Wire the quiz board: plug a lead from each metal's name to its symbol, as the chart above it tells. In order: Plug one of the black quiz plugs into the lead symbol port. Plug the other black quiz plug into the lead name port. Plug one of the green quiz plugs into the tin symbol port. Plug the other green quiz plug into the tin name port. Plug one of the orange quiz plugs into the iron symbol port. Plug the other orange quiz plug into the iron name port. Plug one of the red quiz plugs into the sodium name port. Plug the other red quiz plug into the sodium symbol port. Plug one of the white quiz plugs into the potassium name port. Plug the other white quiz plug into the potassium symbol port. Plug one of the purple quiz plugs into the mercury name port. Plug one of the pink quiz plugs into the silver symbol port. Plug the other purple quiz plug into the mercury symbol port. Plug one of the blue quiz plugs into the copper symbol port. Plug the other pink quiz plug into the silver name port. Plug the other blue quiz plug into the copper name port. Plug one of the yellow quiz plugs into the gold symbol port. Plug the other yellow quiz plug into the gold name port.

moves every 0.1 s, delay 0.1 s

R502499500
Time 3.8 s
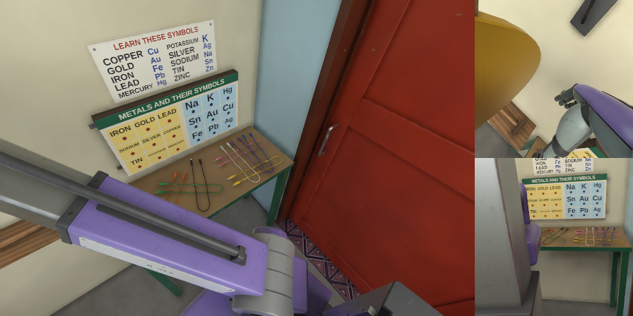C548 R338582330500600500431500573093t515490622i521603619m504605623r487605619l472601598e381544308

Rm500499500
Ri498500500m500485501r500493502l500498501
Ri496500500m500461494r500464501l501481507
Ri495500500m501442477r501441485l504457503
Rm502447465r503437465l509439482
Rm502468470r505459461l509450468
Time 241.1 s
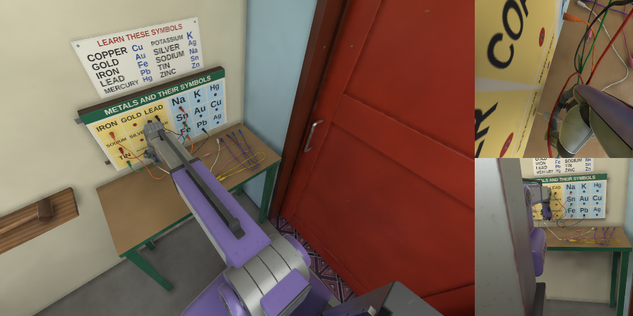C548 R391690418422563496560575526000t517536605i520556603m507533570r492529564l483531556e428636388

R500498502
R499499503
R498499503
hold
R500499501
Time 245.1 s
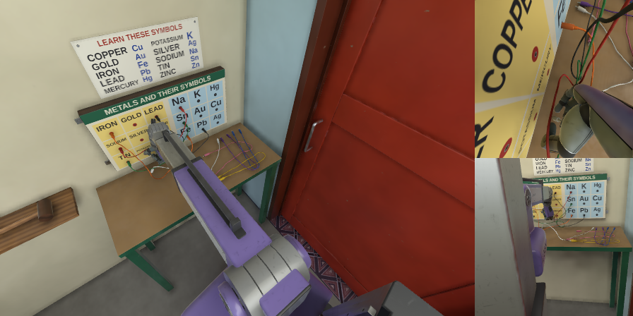C548 R394688418419559501557577531008t517529604i518568606m506536586r492532578l482532570e433636385

R502499498
hold
hold
hold
R505499494
R510499487
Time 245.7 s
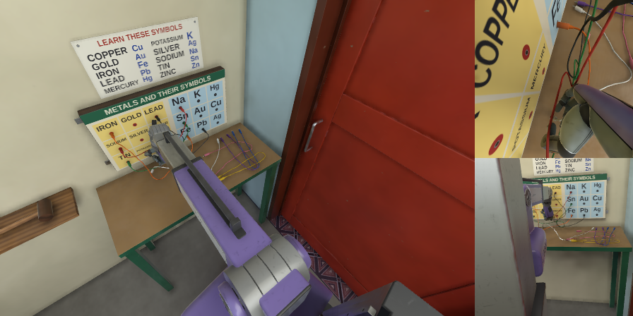C548 R394688418419559501557577531008t517529604i518568605m506536586r492532578l482532570e434635384

R518499478501499499500
R523500473502498497500
R528500470505495493500
R530500471507492489500
R530501475509489486500
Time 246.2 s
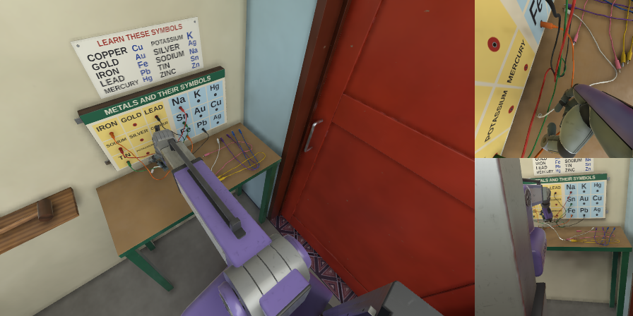C548 R404689406423564501559572536008t517528604i518568605m506536586r492532578l482532570e442635370

R528501481510489486500
R525501486511489486500
R523501490512489486500
R520502493512489487500
R519502496511489487500
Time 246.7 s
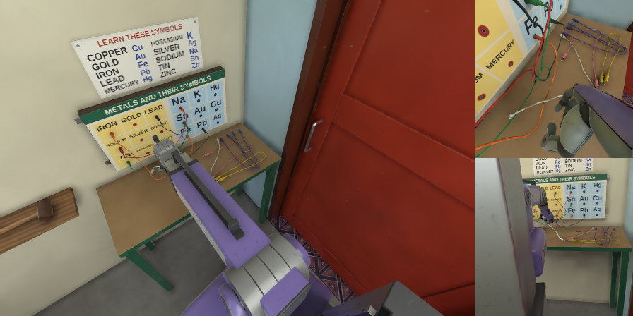C548 R417690398440580501565549559009t517528604i518568605m506536586r492532578l482532570e446635358

R518502498511489487500
R516501500511488487500
R513501501510488487500
R511501503510488486500
R509501504512489487500
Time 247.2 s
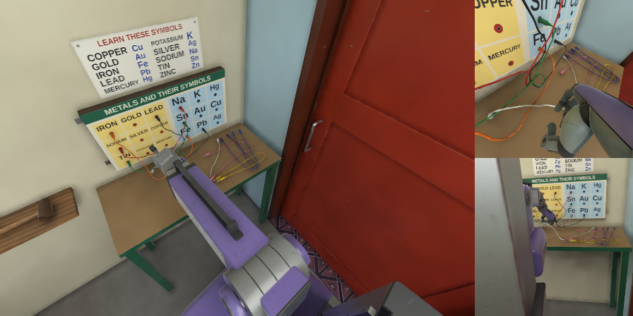C548 R425691398458590505559523577009t517528604i518568605m506536586r492532578l482532570e448637352

R507501505513490490500
R504501507511493495500
R501501506507496499500
R499501505504499502500
hold
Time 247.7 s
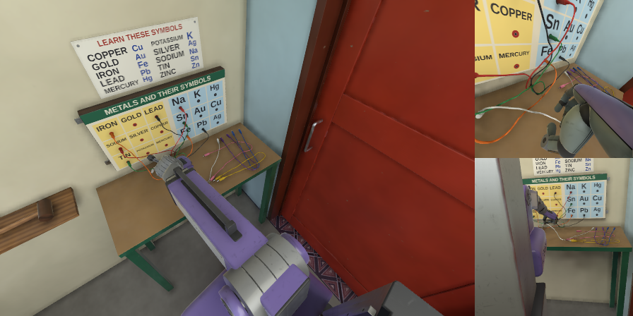C548 R427692401467593515550504586009t517528604i518568605m506536586r492532578l482532570e449641348

hold
hold
R491502506500497500500
R481504512501493501500
R473506517501490501500
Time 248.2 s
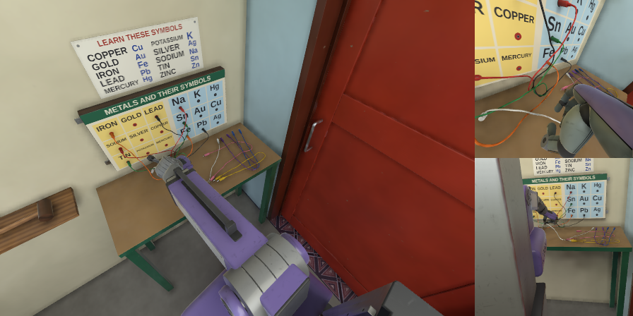C548 R424693404465592515547503588009t517528604i518568605m506536586r492532578l482532570e447642351

R473506517502490501500
R474506517501490501500
R476505515501491502500
R484503510501494502500
R494501504501497501500
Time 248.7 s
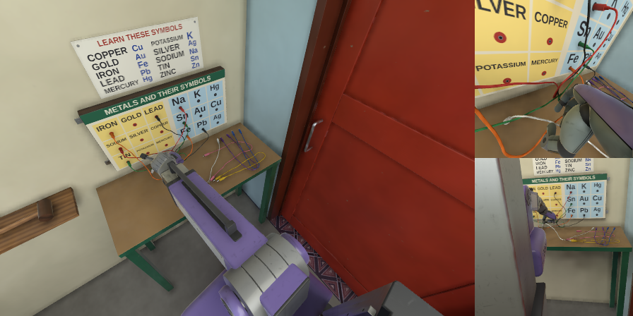C548 R412696411461592512533502594009t517528604i518568605m506536586r492532578l482532570e441645359

hold
hold
hold
R496507502
R492515504
R491518504
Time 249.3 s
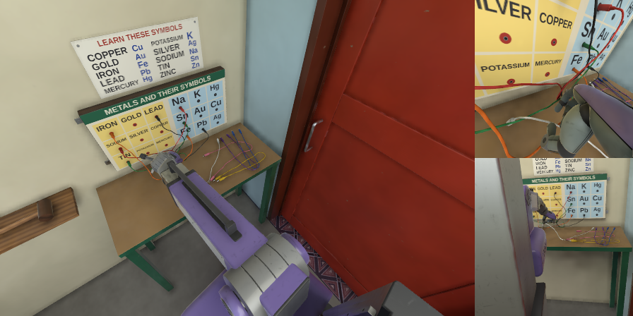C548 R411698411461591512532502595009t517528604i518568605m506536586r492532578l482532570e439648360

R494515503
R497511501
R499508500
hold
R501501500
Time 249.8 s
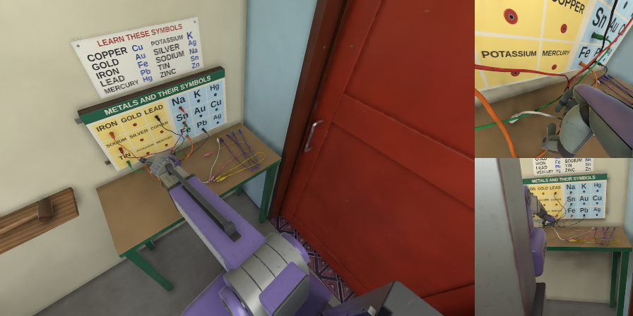C548 R408704413461591512533502595009t517528604i518568605m506536586r492532578l482532570e437653361

hold
Rt500504499i500496499
Rt500505500i500495499
Ri501495499
Ri501495499
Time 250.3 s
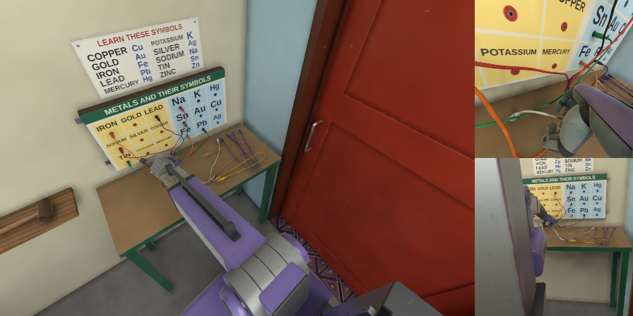C548 R408704413461591512533502595003t517532604i518564605m506536586r492532578l482532570e437653361

Ri501495499
Rt500501500i500495499
Rt500502500i500496499
Rt500503500i500496499
Rt500504500i501496499
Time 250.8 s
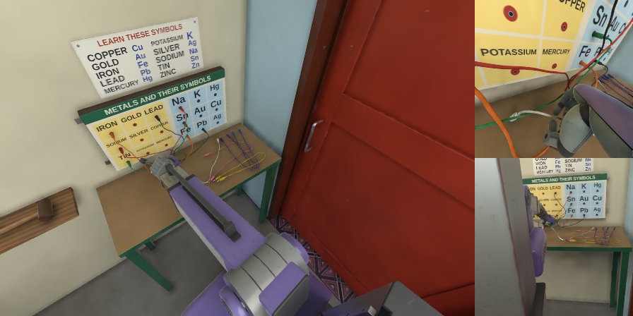C548 R408704413461591512533502595000t517535604i519558604m506536586r492532578l482532570e437653361

Rt500504500i501496499
Rt500504499i500496499
Ri500496499
Rt500503500i500496499
Rt500503500
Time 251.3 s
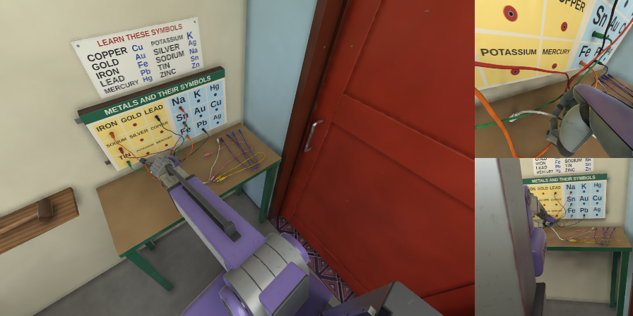C548 R408704413461591512533502595000t517539604i520553603m506536586r492532578l482532570e437653361

Rt500500499i500499499
Rt501505496i501495496m500499499r500499498l501500499
Rt501509493i502491493m500498496r500499496l501499496
Rt502512492i503489492l502499496
R502494499m500498496r500499496l502499496
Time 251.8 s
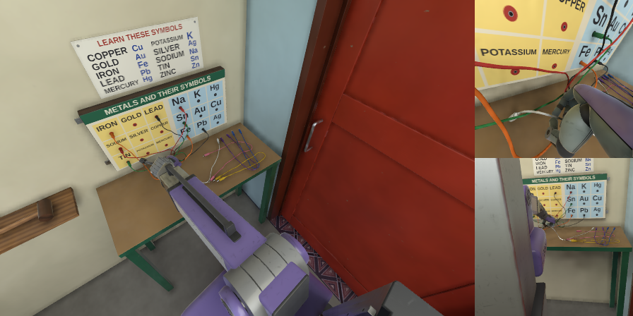C548 R408704413461591512533502595000t518539604i520553602m507535584r492531576l482532568e437653361

R504488498500501500500i502490493m500498496r500499496l502500496
R506480496500503500500m500498496r500499496l501499496
R507475496500505500500m500499496r500499496l501499496
R508471496500509500500m500499496r500499496l500499496
R508469496500512501500m500499496r500499496
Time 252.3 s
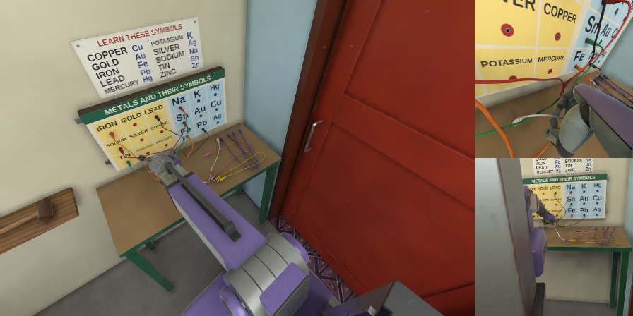C548 R410697411462591513537502593000t518539604i520552602m507533579r492530571l484530562e438645358

R509467496500515501500m500499496r500499496l500500498
R508466497500516500500m500499496r500499496l501501498
R508468495500518500500m500500496r500500496
R508471492500519500500r500500496l500501498
R508476486499520500500m500501498
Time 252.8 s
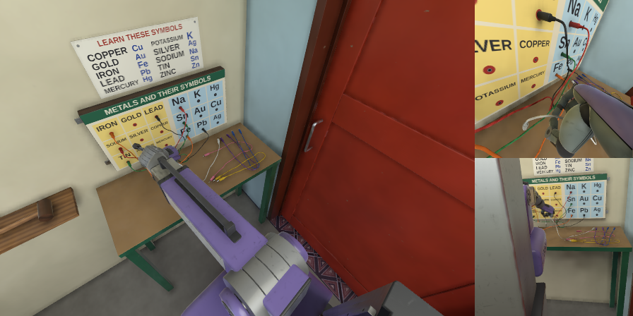C548 R414681409466591523560502580000t518539604i520552602m507532573r492529566l484531557e434633355

R508481481499520500500m500501498r500500497
R507489476500520500500
R506496471500521500500
R505505469499521500500
R503513470499520500500
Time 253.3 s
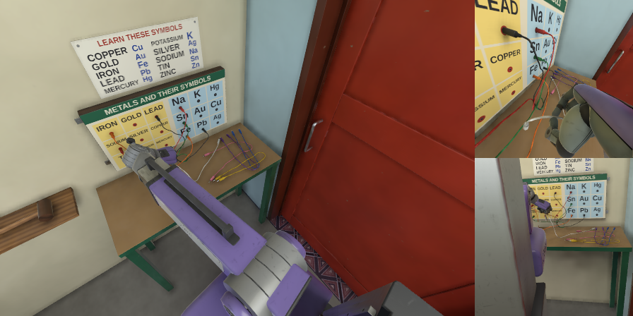C548 R417675399474591533583503556000t518539604i520552602m507533570r492529564l483531556e427629347

R501521475499519500500
R500526480499517500500
R500530484499514500500
R500532486499511500500
R501532486499507500500
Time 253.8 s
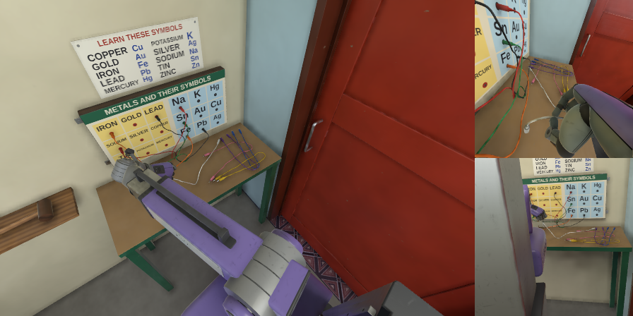C548 R425685389483591538595504532000t518539603i520552602m507533570r492529564l483531556e428637343

R503531486499504500500
R505528484
R507527482
R509526480
R511524480
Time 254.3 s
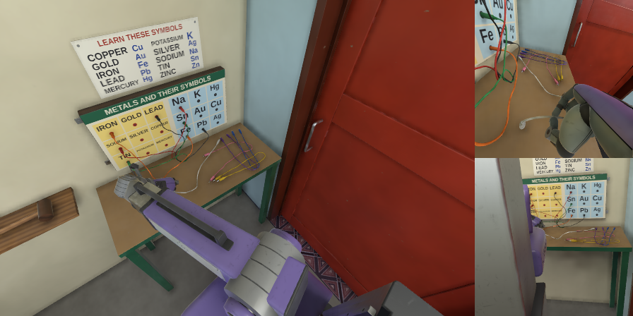C548 R427699382485591538596504528000t518539603i520552602m507533570r492529564l483531556e429649337

R512523479
R513522478
R513520478
R512517481
R510514484
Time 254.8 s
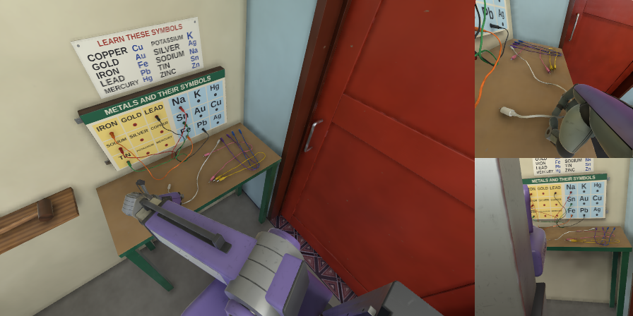C548 R433710371485591538596504528000t518539603i520552602m507533570r492529564l483531556e435657328

R508511487
R506506492t501507496i501494496m500500503r499500502l501500503
Rt500499499i499504500m500501510r499500503l500500504
Rt499493501i498512502m500502513r499501509l500500511
Rt500491501i498513503m500503509l500500508
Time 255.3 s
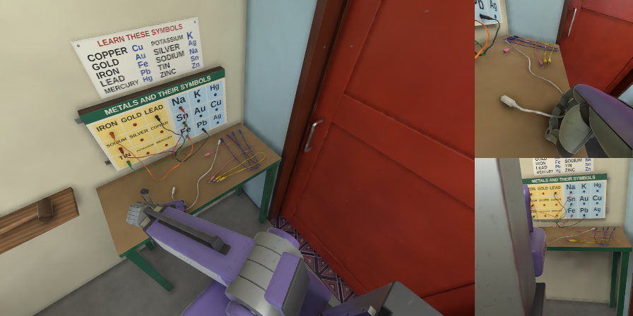C548 R435714367485591538596504528000t518539603i520554602m507533576r492529567l483531559e437659325

Rt500491502i498511503m500502506l500501506
Rt500496500i499504501r500501503l500501503
Rm499501503r500501503
R500498500t500499499i500501500m499501503r500501503l500501502
R498489503t500498500r500501502l500501502
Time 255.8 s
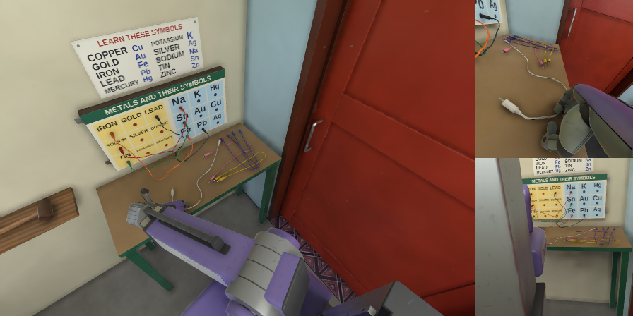C548 R435714367485591538596504528006t517530604i518566605m506536585r491530576l482532567e437659325

R496479506500499500500r500501502l500501504
R491479509500494500500
R486486511500487499500l500500502
R482492512501483499500l500500501
R481493513501482500500r500500499
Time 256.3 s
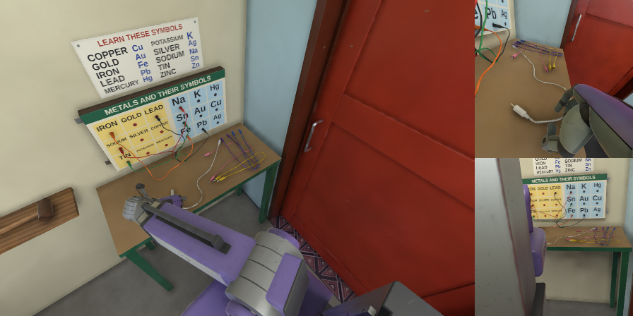C548 R431707371482592536593503538008t518528604i518567605m506536587r491532579l482532570e435653327

R482494512501482500500
R482494512501482500500
R482493512501481500500
R482493512501482500500
R488495508500487500500
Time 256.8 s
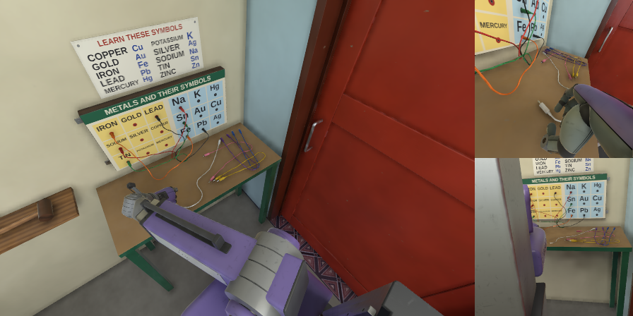C548 R421704376473591530577502564009t517528604i518567605m506536587r491532578l482532570e436651328

hold
hold
hold
R502495501501502502500t500501500
R503492501501504503500
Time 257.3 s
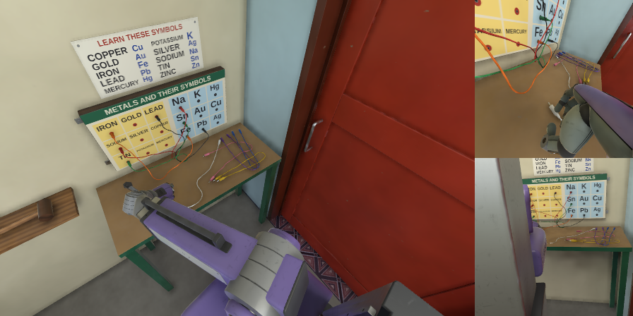C548 R419704377471591528572502570009t517528604i518567605m506536587r491532578l482532570e436651329

R504492502500508503500
R504495503500511503500
R505498505500515503500
R507501506500517503500
R508504507499518503500
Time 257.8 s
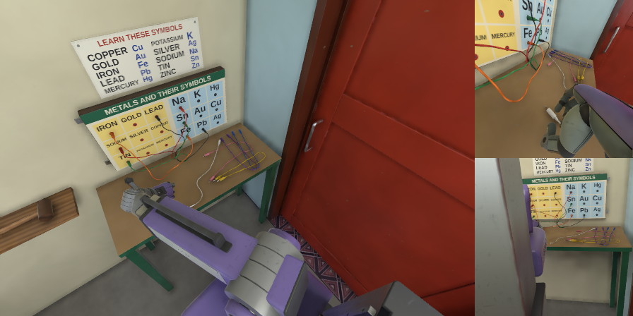C548 R420701379471590533582505557008t518529604i518567605m506536587r491532578l482532570e434649331

R508506507499519502500
R508508507499519502500
R508509507500519501500
R507510507500519500500
R506510506500518500500
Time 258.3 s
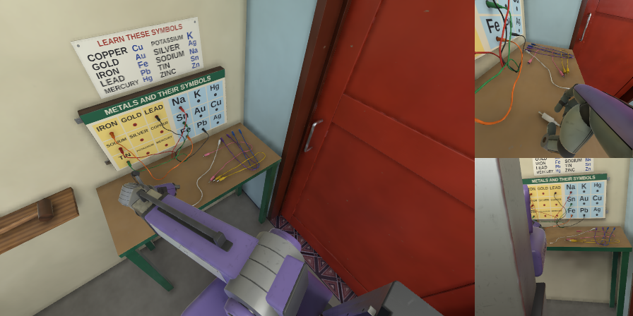C548 R424705382480589541595509528008t518529604i518567605m506536587r491532578l482532570e428652338

R505511506500515499500
R504511505500511499500
R502513503
R501514501499502500500
R501514500
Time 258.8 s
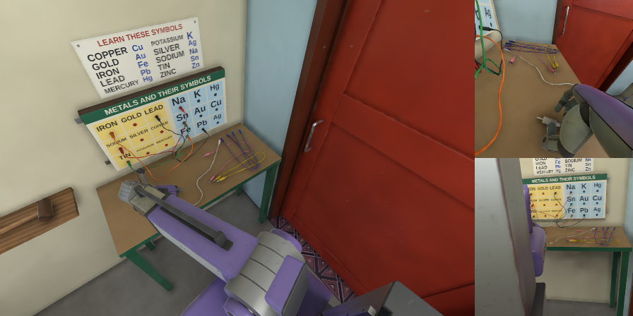C548 R426711385489589544599508510008t518529604i518567605m506536587r491532578l482532570e424658343

R501513500
R501511500500500500500
R500509500
Rt500501500i499500502
Rt500505500i499498502
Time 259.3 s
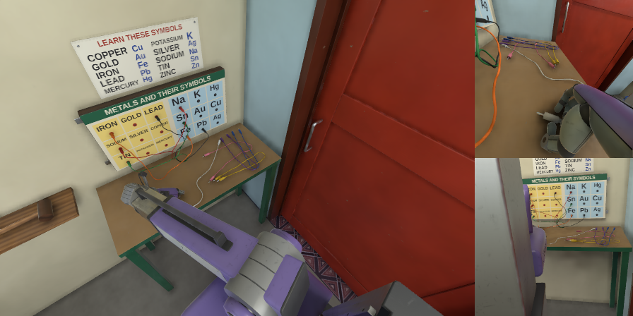C548 R422719388490589544599507508007t518529604i519565602m506536587r491532578l482532570e418665347

hold
Ri499498502
Rt499504500i500498502
Ri500498502
Ri500498502
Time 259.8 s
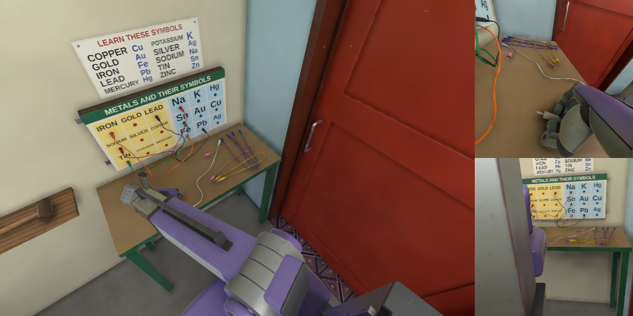C548 R424714384489590543599508509000t519533604i519560602m506536587r491532578l482532570e422660343

Rt498504501i500498502
Ri499502503
Rt499503499i500499501m500500499
Rt499507497i501495498m501498496r500499496l501499497
Rt499509496i501492497l501499496
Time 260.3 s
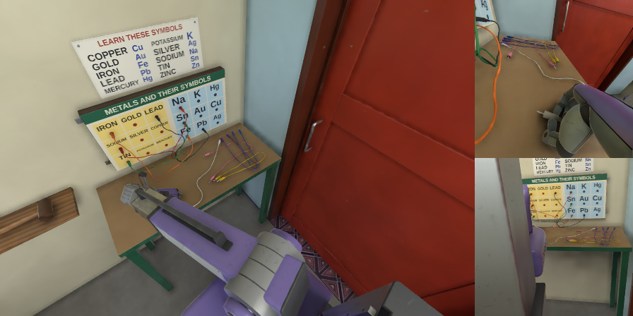C548 R424714384489590543599508509000t519535603i519558602m506536586r491532578l482532570e422660343

Rm500498496r500499496l502499496
Rm500498496r500499496l502499496
Rt499509496m500498496r500499496l501500496
Rm500499496r500499496l501499496
Rm500499496r500499496l501499496
